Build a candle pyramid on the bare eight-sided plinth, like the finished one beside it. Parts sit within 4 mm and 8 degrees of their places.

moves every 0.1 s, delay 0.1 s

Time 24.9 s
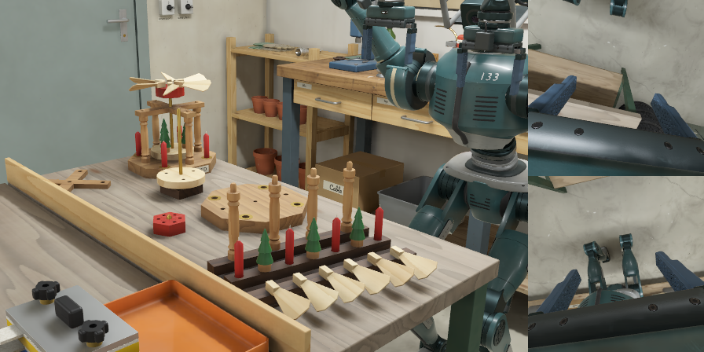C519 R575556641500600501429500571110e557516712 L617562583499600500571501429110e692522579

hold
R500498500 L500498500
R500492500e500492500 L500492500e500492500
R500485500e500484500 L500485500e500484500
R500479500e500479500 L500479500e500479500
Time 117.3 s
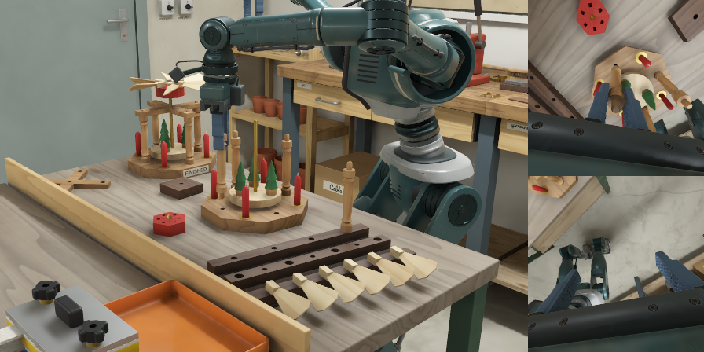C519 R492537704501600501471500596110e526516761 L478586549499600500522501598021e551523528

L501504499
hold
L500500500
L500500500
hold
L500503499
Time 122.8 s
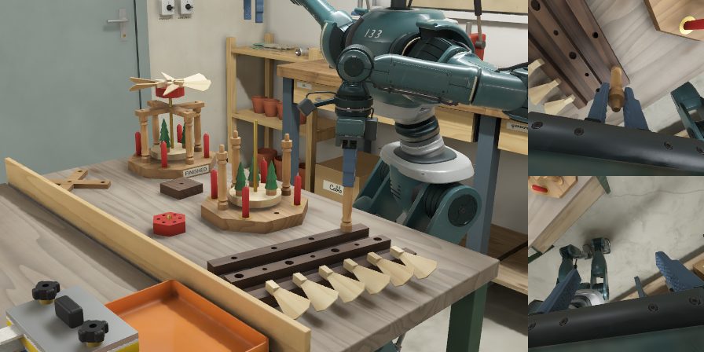C519 R492537704501600501471500596110e526516761 L539595524499600500521501598021e613551514

L496473502
L491469506
L477475514500499499500
L463486523500498499500
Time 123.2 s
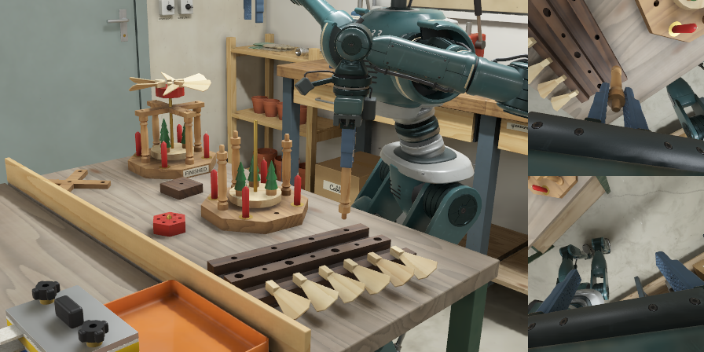C519 R492537704501600501471500596110e526516761 L536582526499600500521500598021e606544513

L455498528500498500500e455464500
L453505529500498501500e453467504
L456507527500498501500e454474507
L461509524e460482508
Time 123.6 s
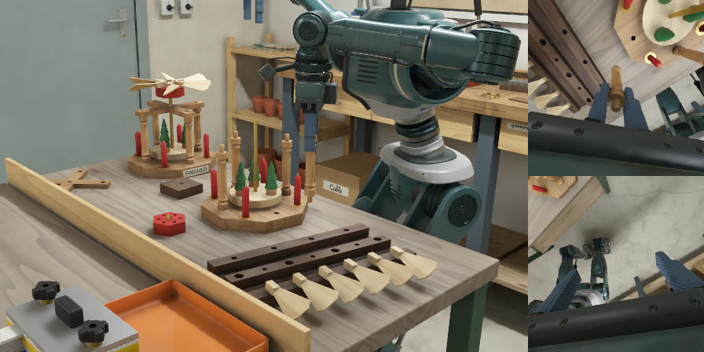C519 R492537704501600501471499596110e526516761 L519581536500600499518501598021e590532513

L472511517501499501500
L484512510
L494511504
L498508501
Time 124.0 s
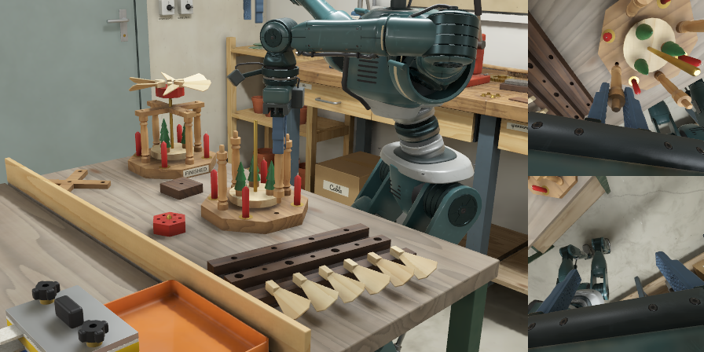C519 R491537704501600501471500596110e526516761 L506586544500600500517500599021e577527516

L500504499
hold
hold
hold
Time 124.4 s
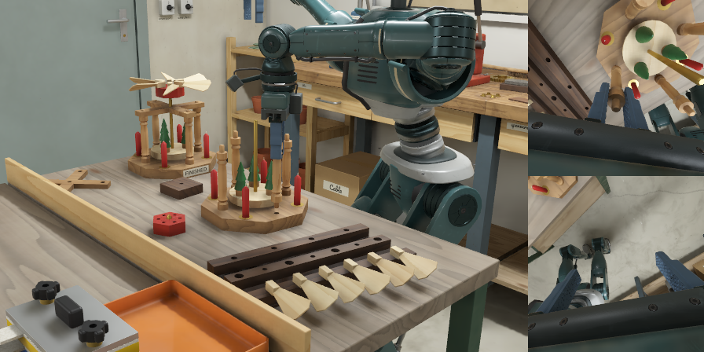C519 R492537704501600501471500596110e526516761 L506588544499600500517500599021e576528516

L500504500
L500507499
L500509499
L500510500
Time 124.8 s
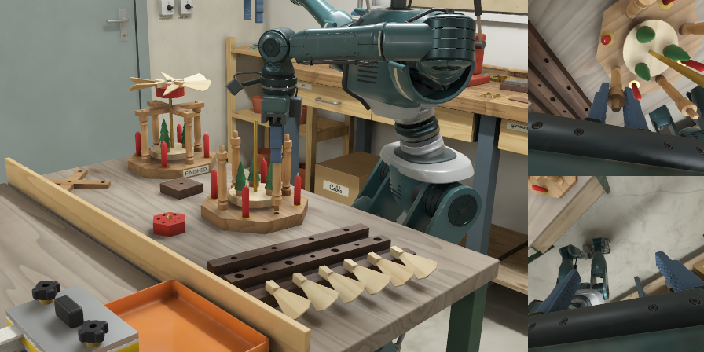C519 R492537704501600501471500596110e526516761 L506590544499600500517500599021e576529516

L500511500
L500511500
L500507500
hold
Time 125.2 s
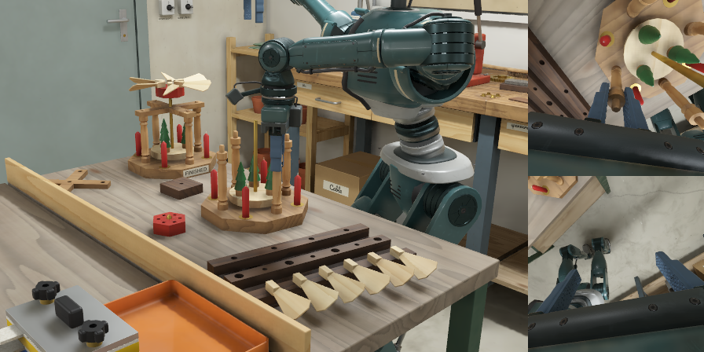C519 R492537704501600501471500596110e526516761 L506594544499600500517500599021e576530515

hold
L500501500500500500513
hold
hold
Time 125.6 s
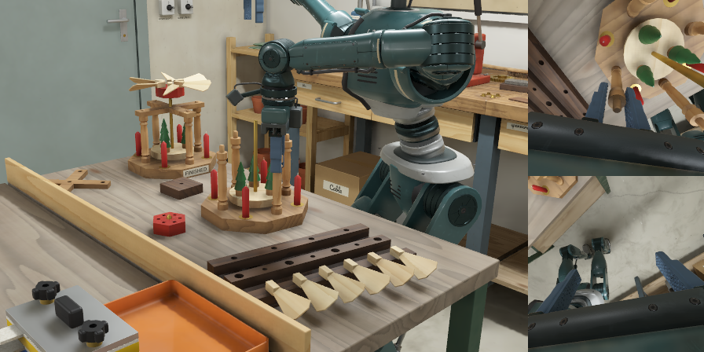C519 R492537704501600501471500596110e526516761 L506595544499600500517500599029e576530515

hold
L500493500
L500480500
L500465500
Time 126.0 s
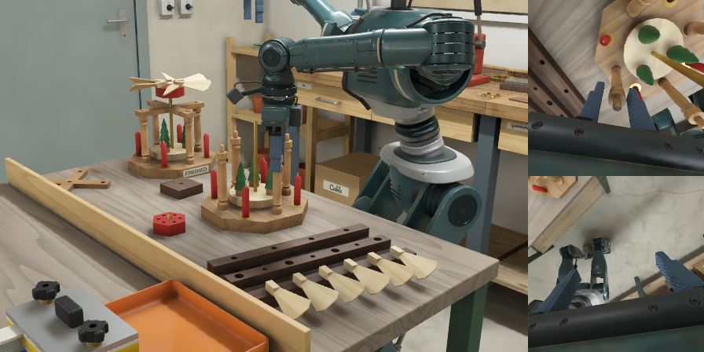C519 R492537704501600501471500596110e526516761 L506593544499600500517500599034e576530515

L500455500e501483505
L500449500e501480506
L500447500e500480507
L500453500
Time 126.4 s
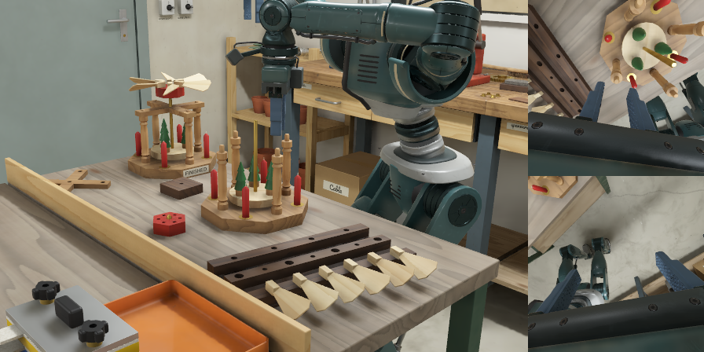C519 R492537704501600501471500596110e526516761 L506573544499600500517500599034e577524517

L500461500
L500474500
L500489500
L500498500
